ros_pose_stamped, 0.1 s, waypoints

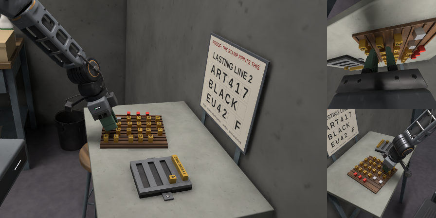R 430 237 915, 39 2 -92, -5 100 0, 23. Camera 512 -533 1369, 9 89 -45, 99 -6 8
pose: {position: {x: 0.4304, y: 0.2375, z: 0.9153}, orientation: {x: -0.027, y: 0.979, z: 0.006, w: 0.201}}
gripper: {position: 0.0228}

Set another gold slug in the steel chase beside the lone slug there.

pose: {position: {x: 0.4295, y: 0.2389, z: 0.9034}, orientation: {x: -0.032, y: 0.979, z: 0.008, w: 0.200}}
